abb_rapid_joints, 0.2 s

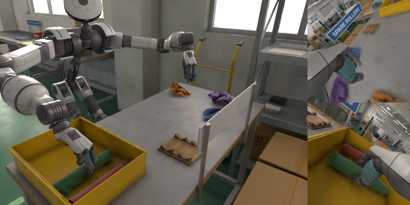R joints 118 64 -98 69 84 -33 12, 911 -601 881, 17 0 -99, 99 -2 17, 34, tips 21 25 154, 31 79 155, 6 80 155. L joints 108 49 -64 92 79 -69 4, 847 228 1013, 0 0 -100, -82 57 0, 30, tips 21 -33 153, 29 -83 155, 6 -83 155. Torso joints 380. Base. Camera 1516 -961 1465, -56 71 -42, 78 62 1
T_ROB_R: MoveAbsJ [117.6,63.9,-97.8,69.5,84.1,-33.0,11.5], vmax, fine, tool0;
T_ROB_R: g_MoveTo 34.0;
T_ROB_R: Set_thumb [20.7,25.4,153.5];
T_ROB_R: Set_index [31.0,79.2,154.9];
T_ROB_R: Set_middle [6.2,80.4,155.3];
T_ROB_L: MoveAbsJ [107.6,49.3,-63.6,92.0,78.6,-69.4,4.4], vmax, fine, tool0;
T_ROB_L: g_MoveTo 30.0;
T_ROB_L: Set_thumb [21.5,-32.8,153.2];
T_ROB_L: Set_index [29.4,-83.1,154.8];
T_ROB_L: Set_middle [5.8,-83.4,154.7];
Set_torso [380.4];
Set_base [0.0,0.0,0.0];

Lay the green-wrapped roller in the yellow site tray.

T_ROB_R: MoveAbsJ [117.4,63.5,-97.7,68.9,84.6,-33.5,11.0], vmax, fine, tool0;
T_ROB_R: g_MoveTo 19.2;
T_ROB_R: Set_thumb [23.6,58.7,144.6];
T_ROB_R: Set_index [29.7,58.5,147.8];
T_ROB_R: Set_middle [6.5,69.0,151.0];
T_ROB_L: MoveAbsJ [107.6,49.3,-63.6,91.9,78.6,-69.4,4.4], vmax, fine, tool0;
T_ROB_L: g_MoveTo 30.4;
T_ROB_L: Set_thumb [21.5,-33.0,153.2];
T_ROB_L: Set_middle [5.8,-83.3,154.9];
Set_base [-0.1,-0.1,0.0];
